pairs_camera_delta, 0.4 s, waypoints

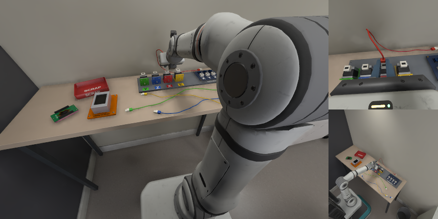R 17 -245 655, -18 -8 98, 97 -15 17, 13. Base. Head -10 45. Camera 400, 0 -71 -71

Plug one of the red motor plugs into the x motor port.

position x=+1 y=+2 z=+3 rotation rx=-0.1 ry=+0.1 rz=+0.0 grip=-13 | base forward=+0 left=+0 turn_left=+0.0
